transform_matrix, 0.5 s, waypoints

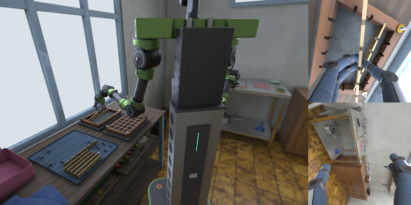R 432 -609 306, 65 -71 -28, 19 -21 96, 126, tips 0 -75 146, 12 74 147, -12 74 147. L 500 605 103, 9 18 -98, 35 92 20, 1, tips 0 10 145, 12 -8 146, -12 -8 147. Base. Camera -791 317 721, 91 -14 -40, -15 -99 -1
right matrix: 0.741 0.186 0.646 0.432 0.672 -0.206 -0.711 -0.609 0.001 0.961 -0.278 0.306; gripper: 0.126; thumb: 0.000 -0.075 0.146; index: 0.012 0.074 0.147; middle: -0.012 0.074 0.147
left matrix: -0.934 0.345 0.088 0.500 0.356 0.917 0.181 0.605 -0.018 0.200 -0.980 0.103; gripper: 0.001; thumb: 0.000 0.010 0.145; index: 0.012 -0.008 0.146; middle: -0.012 -0.008 0.147
base: 0.000 0.000 0.000

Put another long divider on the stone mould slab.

right matrix: 0.741 0.185 0.646 0.432 0.672 -0.206 -0.712 -0.609 0.001 0.961 -0.277 0.306
left matrix: -0.795 0.595 0.115 0.513 0.606 0.781 0.147 0.593 -0.002 0.187 -0.982 0.081; gripper: 0.000; thumb: 0.000 0.000 0.141; index: 0.012 0.000 0.143; middle: -0.012 0.000 0.143
